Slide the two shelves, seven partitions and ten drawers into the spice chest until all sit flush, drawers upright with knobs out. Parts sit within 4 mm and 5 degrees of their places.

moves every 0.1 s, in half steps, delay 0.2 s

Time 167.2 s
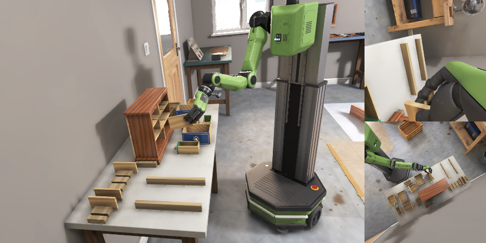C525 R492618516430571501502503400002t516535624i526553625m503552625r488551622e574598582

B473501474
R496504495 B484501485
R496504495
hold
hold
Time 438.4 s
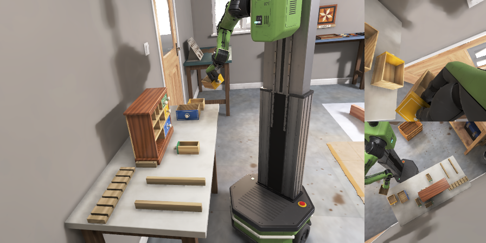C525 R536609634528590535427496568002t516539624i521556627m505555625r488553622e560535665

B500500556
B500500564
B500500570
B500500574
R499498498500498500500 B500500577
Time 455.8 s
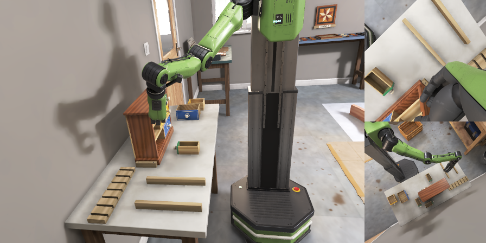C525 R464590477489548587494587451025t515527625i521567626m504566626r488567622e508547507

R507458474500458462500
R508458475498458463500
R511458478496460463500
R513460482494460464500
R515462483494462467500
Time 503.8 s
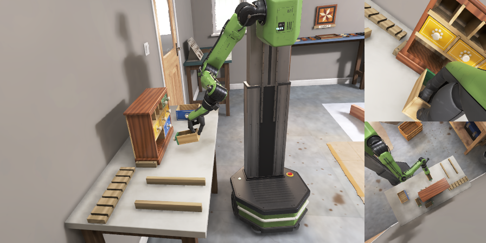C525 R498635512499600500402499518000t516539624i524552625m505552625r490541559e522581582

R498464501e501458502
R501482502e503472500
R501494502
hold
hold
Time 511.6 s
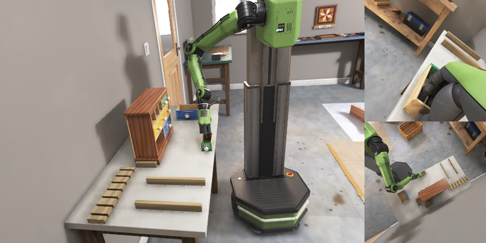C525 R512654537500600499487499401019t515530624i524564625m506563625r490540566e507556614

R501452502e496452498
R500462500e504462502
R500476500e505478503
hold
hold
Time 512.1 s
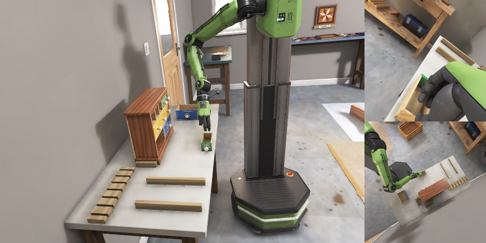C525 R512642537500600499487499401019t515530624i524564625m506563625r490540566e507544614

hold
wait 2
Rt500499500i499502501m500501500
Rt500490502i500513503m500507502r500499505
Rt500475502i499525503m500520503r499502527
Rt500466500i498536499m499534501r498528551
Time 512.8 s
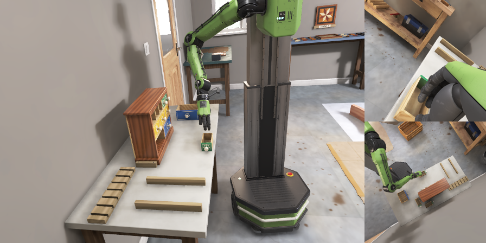C525 R513642537500600499487499401019t515530624i524564625m506564625r490540566e507543615

Rt501470498i497527497m498534499r498557550
Rt500479497i498517496r499558529
Rm499511498r499542505
Rt500496499r500519498
hold
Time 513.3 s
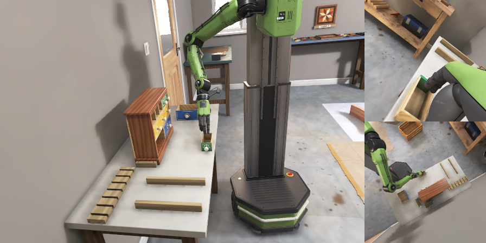C525 R512642537500600499487499401096t515492624i521603625m505602627r488588624e507543615

R499500496501506502500t500509501i500488501m500492499r500492499
R496498488505514506500t500512501i500484501m500488500r500489500
R492492481508526509500t500513501i500486501m500488500r500490499
R488486476512536511500t500505500i500495500m500494500r500496500
R484482477513544513500t500506500i500498500m500495500r500496500
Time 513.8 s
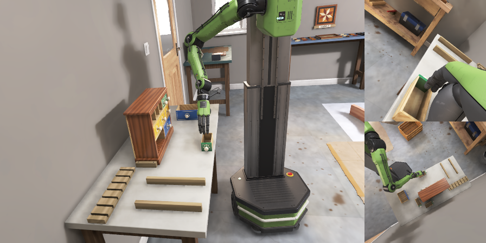C525 R512642536498600500482500402086t515495624i521595625m504599625r488598622e508544614

R485476481514550514500t500502500m499500500r500495500
R486472488514552514500t500509500i500496500m500498500
R486470496513554513500t500502500i499500500m500497500
R487470503512554511500t500506500i500497500m500497500
R488470510512554511500t500498500i500502500m500498500
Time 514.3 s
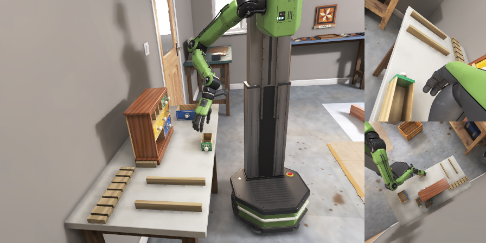C525 R508636532490598515443506418071t515504624i521588625m504592625r488590622e512553610

R488472514512554511500
R491474518512554511500t500497500
R491476520509554511500
R489480522507556512500
R488486520507552512500
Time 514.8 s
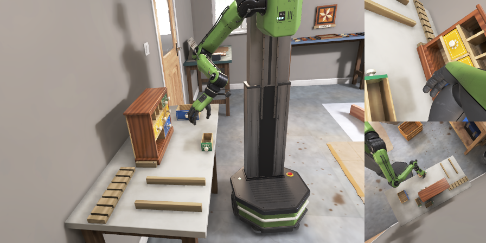C525 R505629535492595530410506457068t515506624i521589625m504589625r488589621e517562603

R487494518506546511500
R485500517504540512500
R484502515503534510500
R487504513502526509500
R490504510501518507500
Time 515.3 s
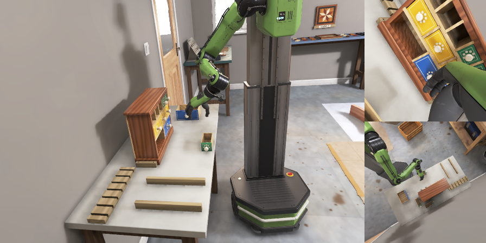C525 R502626541498593537400497502069t515505624i521589625m504589625r488589621e520567595

R492504506501512504500
hold
hold
hold
B504500503
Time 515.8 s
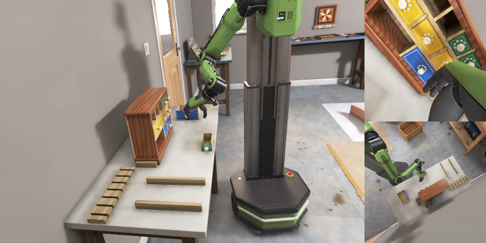C525 R500627543499593538402492518069t515505624i521589625m504589625r488589621e521569593

B516500510
B532501519
B545501526
B549501527
B544501525
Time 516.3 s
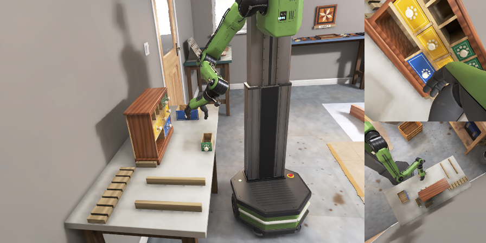C525 R502627534498593537401492515069t515505624i521589625m504589625r488589621e521569583

B532501519
B516500509
hold
R499498508
hold
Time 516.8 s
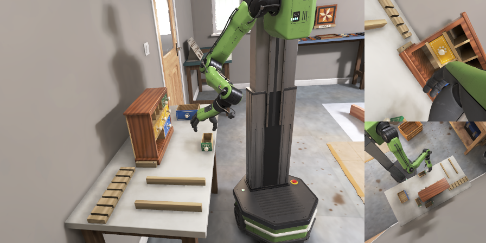C525 R508627504495592538401491507069t515505624i521589625m504589625r488589621e523569556

hold
hold
hold
hold
hold
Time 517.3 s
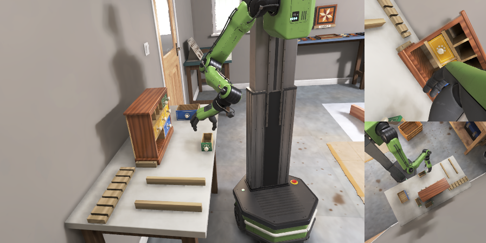C525 R507627505495592538401491507069t515505624i521589625m504589625r488589621e523569557

R500508500e500508500
R502522499e500522500
R502532499e500534500
R500530500e500532500
R500518500e500520500
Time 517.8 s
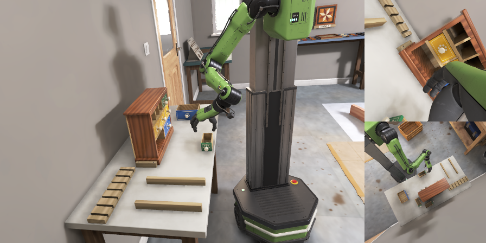C525 R507629505495592538401492507069t515505624i521589625m504589625r488589621e523571557

hold
hold
R502514506504506499500
R502530512507510497500
R502534512509510495500
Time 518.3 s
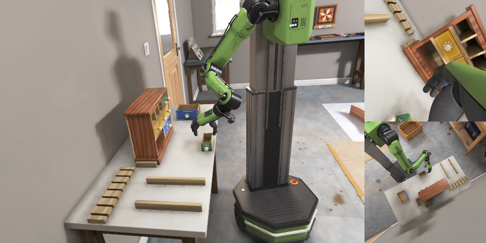C525 R508634505495592538401492507069t515505624i521589625m504589625r488589621e523575557

R502526509507508497500
R502514506
hold
hold
hold
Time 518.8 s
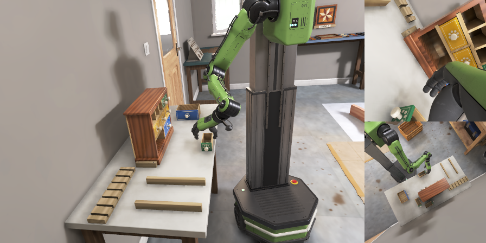C525 R508640508501590544401494514069t515505624i521589625m504589625r488589621e527578555

R498516507500502500500
R498532514500502497500
R499544521499502496500
R500548523
R502548524499502496500
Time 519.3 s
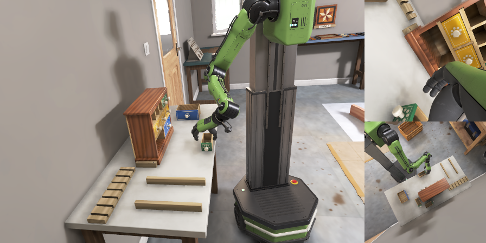C525 R508644509502590544401495515069t515505624i521589625m504589625r488589621e528579555

R502544522499502496500
R503536516497500497500
R502526512497500497500
R502514506
hold
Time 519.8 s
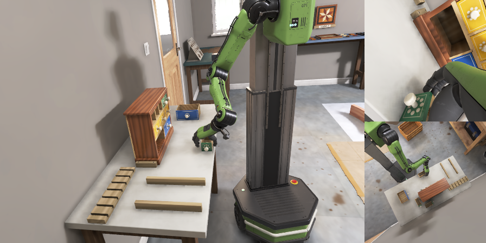C525 R508656515506590542401499517069t515505624i521589625m504589625r488589621e531580558

hold
Rt500504500i500496500m500496500r500496500
Rt500505500i500495500m500495500r500495500
Rm500495500r500495500
Rt500504500i500495500m500495500r500495500
Rt500504500i500495500m500495500r500495500
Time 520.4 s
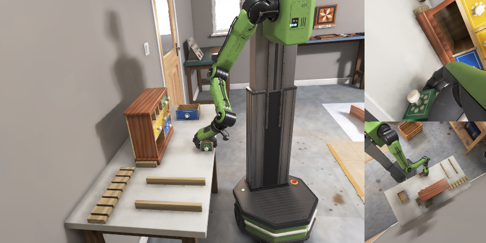C525 R509658516507591542401500517063t515508624i521586625m504586625r488586621e532581558

Rt500504500i500495500m500495500r500495500
Rt500504500i500495500m500495500r500495500
Rt500504500i500495500m500495500r500495500
Rt500499500i500495500m500495500r500495500
Rt500507499i500497499m500499499r500498500
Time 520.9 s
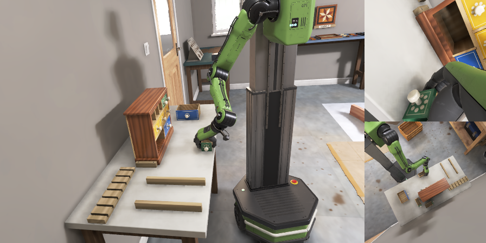C525 R509658516507591542401500517051t515513624i521579626m504579625r488579622e532581558

R501500502t501522497i500491499m500497499r500498500
Rt502535492i499485497m500494498r500497499
Rt502535491i499482496m500491498r500495499
Rt502535490i499479495m500488497
hold
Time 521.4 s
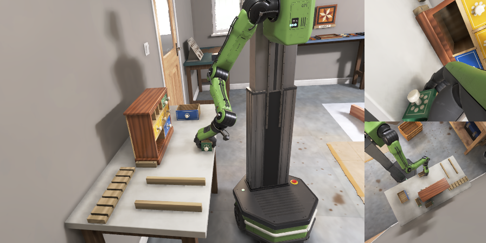C525 R509658516507591542401500517047t516515624i521577625m504577625r488577622e532581558

hold
hold
Rt503534490
hold
Rt502534490
Rt501535490
Rt500535490
Rt499535490
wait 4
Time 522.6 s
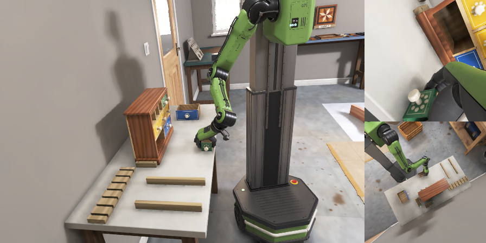C525 R509658516507591542401500517046t515516624i520577625m504577625r487577622e532581558

hold
R497498500
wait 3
R500494500
R501482502e500482500
R501466502e500464500
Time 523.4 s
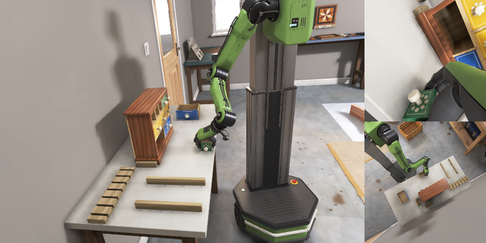C525 R508657516507591542401500517046t515516624i520577625m504577625r487577622e532581558

R498454501e498454501
R500448500e498454501
R500450500e498454501
R500464500e502460499
R500482500e502478499
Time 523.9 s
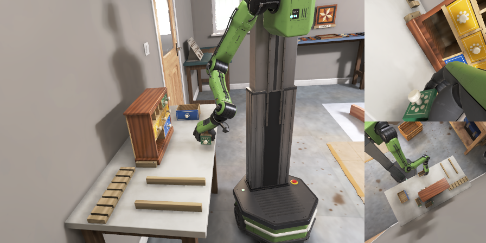C525 R509647516506591542401499517046t515516624i520577625m504577625r487577622e531572559

R500494500
hold
hold
hold
B501500498
B505500492
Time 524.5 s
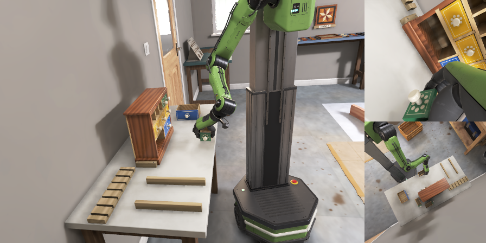C525 R508643516507591542401500517046t515516624i520577625m504577625r487577622e532566558

B511500481
B519499469
B526499457
B532499449
R500500500 B536498441
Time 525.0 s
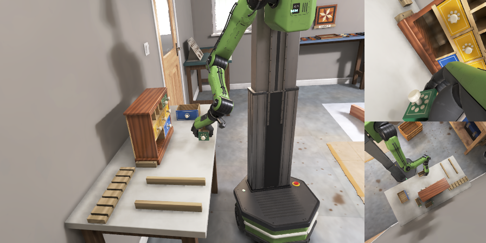C525 R506643518509591541403499522046t515516624i520577625m504577625r487577622e531566559

B540498432
B543497427
R500500500500502500500 B545497424
B546497424
R499500498500500500500 B545497425
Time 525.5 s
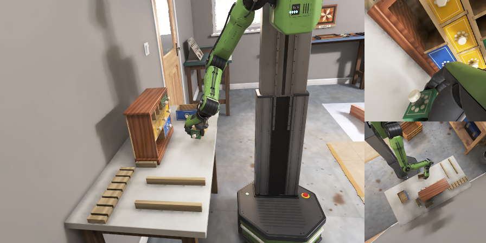C525 R496643525518591538410499544046t515516624i520577625m504577625r487577622e531566559

B543497427
B539497433
B535498441
B530498450
B524499460
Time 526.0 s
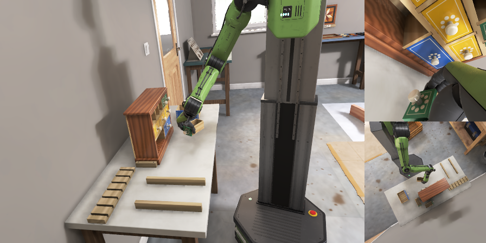C525 R488643536528591532426499568046t515516624i520577625m504577625r487577622e530566559

B518499471
B511499482
R500498500
R502498499
hold
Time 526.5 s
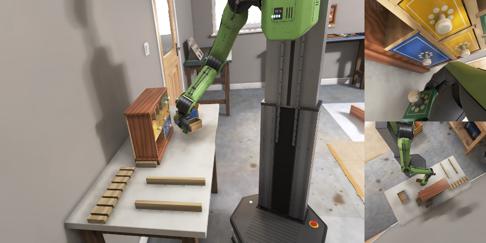C525 R484643542532591528436499577046t515516624i520577625m504577625r487577622e530566559

hold
hold
hold
R503496497496490498500 B500500500
R507492497493480495500
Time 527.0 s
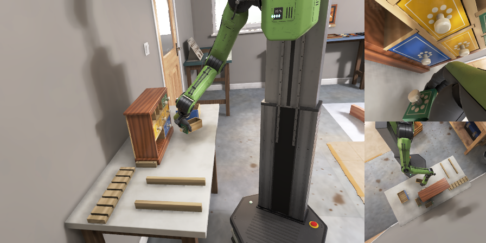C525 R484643542532591527436499577046t515516624i520577625m504577625r487577622e530566559

R509488492491468495500
R512484486487460493500
R513480482487454493500
R514478479487450493500
R511474476488446492500
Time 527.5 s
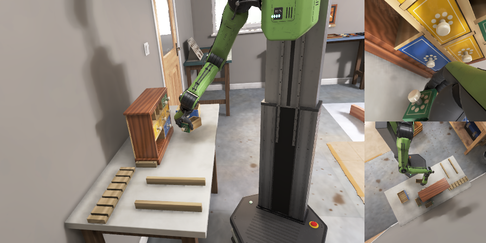C525 R486641540530591528421507561046t515516624i520577625m504577625r487577622e532563566

R510470471489446493500
R509468467489448496500
R509468467490448498500
R510468464490446498500
R508466463492446499500
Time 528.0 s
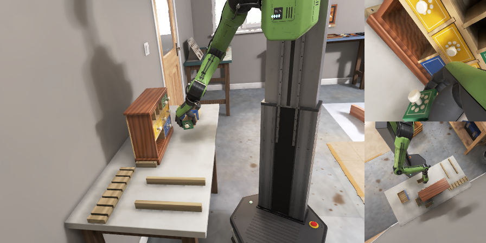C525 R488634535522593530403516520046t515516624i520577625m504577625r487577622e533555577

R509464460493446501500
R507464458493446501500
R506464457493446503500
R506464457494446505500
R508464455495446507500
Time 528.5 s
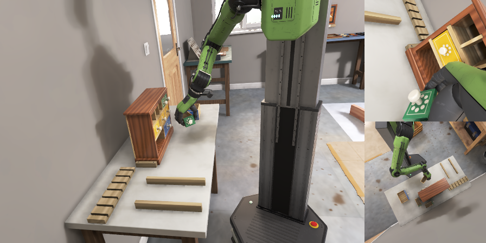C525 R489624523505595530408516464046t515516624i520577625m504577625r487577622e529546585

R508464455495446507500
R506464454493446508500
R506464454495448509500
R506464454496448511500
R505466455494450512500
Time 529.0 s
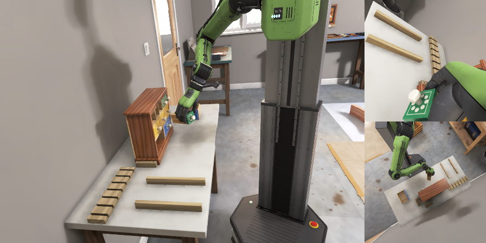C525 R490614511484596522437508423046t515516624i520577625m504577625r487577622e521537587

R504470461496454511500
R501474466495460509500
R487486474495470507500
R473498486497480505500
R468504495498490504500
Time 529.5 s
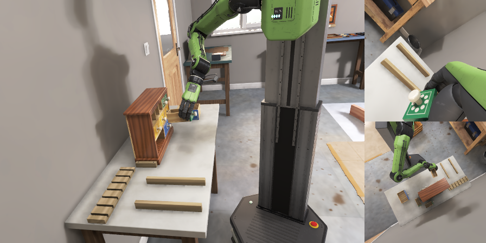C525 R490605499467594507477500403046t515516624i520577625m504577625r487577622e511528586

R470506501
R484504503
hold
R500500500
hold
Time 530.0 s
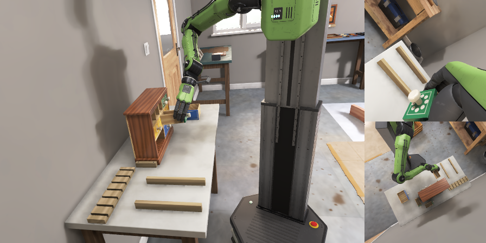C525 R484606498464593502486497401046t515516624i520577625m504577625r487577622e505523584

hold
R491498502
R483498504502500499500
R478498505
R477498503504500499500
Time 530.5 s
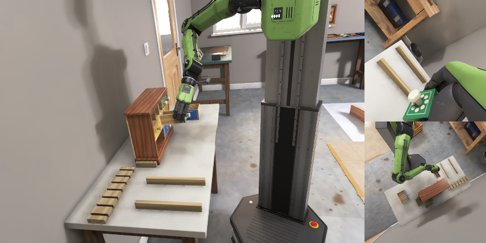C525 R483606498464593503486497401046t515516624i520577625m504577625r487577622e505523584

R478496502504500499500
R480496501
R488496502
hold
hold
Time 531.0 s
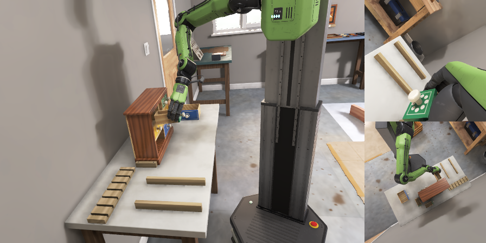C525 R477605499465594505486500401046t515516624i520577625m504577625r487577622e497515580

hold
hold
hold
R500500500502500499500
R500500500
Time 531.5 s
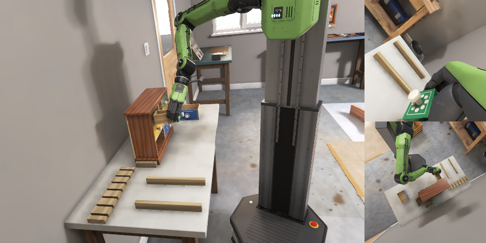C525 R476605499465594505486500401046t515516624i520577625m504577625r487577622e498515580

R499500498
R499498498
R497498500500500497500
R494498499
R493500498500500500500
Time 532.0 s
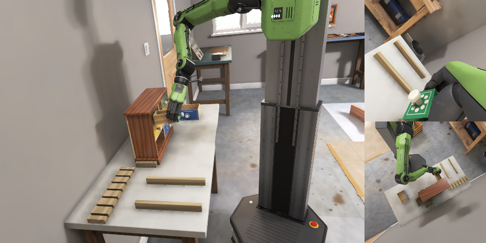C525 R476605499466594505486500401046t515516624i520577625m504577625r487577622e496514579

R492500499500500503500
R491500502
R490498500501500502500
R490500500500500503500
R490504500499500506500
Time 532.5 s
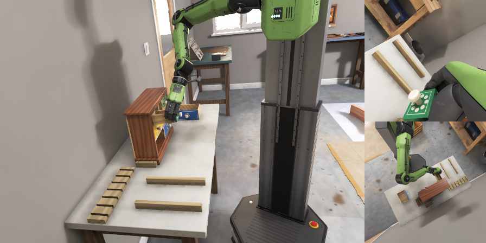C525 R474605499466594505486500401046t515516624i520577625m504577625r487577622e495513578

R493508501499500508500
R494508502500500510500
R494506502499500508500
R492504499499500506500
R490504500501500504500
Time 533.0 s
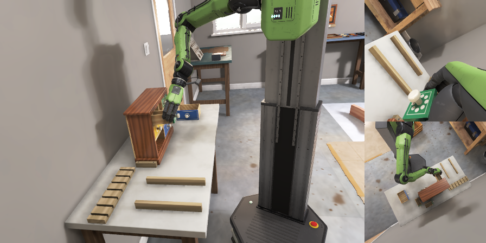C525 R471606500461592505486499401046t515516624i520577625m504577625r487577622e499518580

R492502499501500504500
R497500500
hold
hold
hold
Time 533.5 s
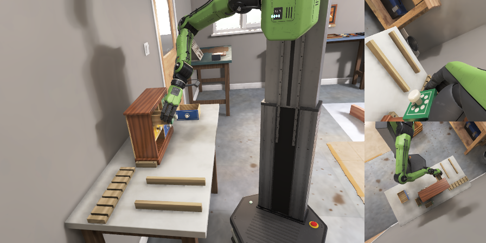C525 R469607500457590505486499401046t515516624i520577625m504577625r487577622e501521581

hold
R488498502
R477498503500502500500
R473498504
R473498504
R477500503500500503500
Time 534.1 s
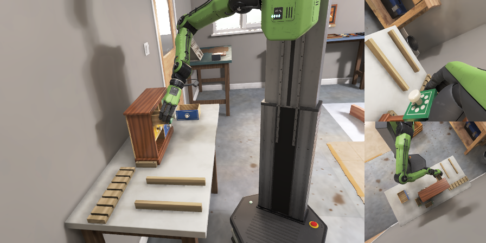C525 R467607500457590505486499401046t515516624i520577625m504577625r487577622e500519580

R483500501
R490498500
hold
hold
hold
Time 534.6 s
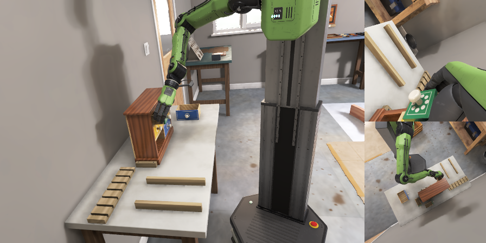C525 R461607501457590505485499401046t514516624i521577625m504577625r487577622e498517579

Rt502518497i500489498m500494499r500497500
Rt499500500i500499500m500499500r500500501
Rt500499500i500502500m500501500r500502500
Rt500498500i500503500m500503500r500503500
Rt500498500i500504500m500504500r500504499
R504500499t500492500i500508500m500508500r500507500
R522502495
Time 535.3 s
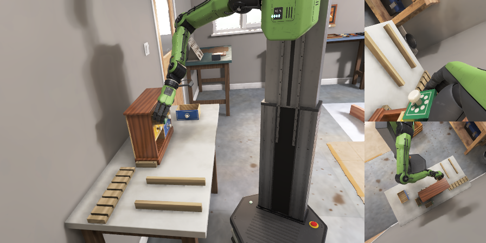C525 R461606501456590505485499401051t515513624i521579625m504580625r487580622e498517579

R543502493502500499500t500496500i500504500m500504500r500504500
R558500492
R565498491
R563500493502500499500
R556500499504502499500
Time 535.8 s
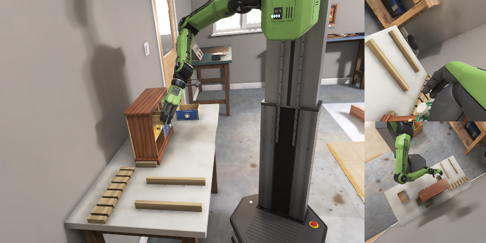C525 R471607500457590506485500401065t515507625i521586625m504586625r487586622e501521581

R538504516510506500500
R521506532516510500500
R512504534514510499500
R506502526512508498500
R491500518
